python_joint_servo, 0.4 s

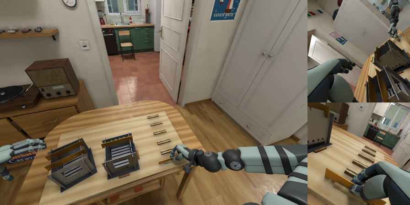R joints 132 81 9 139 1 31 -60, 386 -212 46, 12 45 -88, 99 -6 10, 0, tips 13 37 104, 19 45 105, 7 45 105, -8 34 53. L joints 169 85 21 106 41 -43 -109, 445 305 233, 19 -37 -91, -42 81 -42, 81, tips 13 22 96, 18 -101 97, 3 -102 98, -10 -102 95. Torso joints 740. Base. Camera 134 -27 644, 73 -24 -63, -32 -95 0
right.servo_j([2.305, 1.416, 0.156, 2.432, 0.021, 0.547, -1.044])
right.gripper.move(0.000)
right.move_thumb(0.013, 0.037, 0.104)
right.move_index(0.019, 0.045, 0.105)
right.move_middle(0.007, 0.045, 0.105)
right.move_ring(-0.008, 0.034, 0.053)
left.servo_j([2.943, 1.491, 0.360, 1.848, 0.708, -0.758, -1.899])
left.gripper.move(0.081)
left.move_thumb(0.013, 0.022, 0.096)
left.move_index(0.018, -0.101, 0.097)
left.move_middle(0.003, -0.102, 0.098)
left.move_ring(-0.010, -0.102, 0.095)
torso.move(0.740)
base.move(0.000, 0.000, 0.000)

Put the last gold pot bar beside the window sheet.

right.servo_j([2.516, 1.435, 0.128, 2.483, 0.228, 0.549, -0.889])
right.move_thumb(0.019, 0.071, 0.079)
right.move_index(0.015, 0.025, 0.095)
right.move_middle(0.003, 0.025, 0.093)
right.move_ring(-0.008, 0.034, 0.051)
left.servo_j([2.943, 1.491, 0.360, 1.846, 0.707, -0.758, -1.900])
left.move_thumb(0.013, 0.023, 0.096)
left.move_middle(0.003, -0.102, 0.097)
left.move_ring(-0.011, -0.102, 0.094)
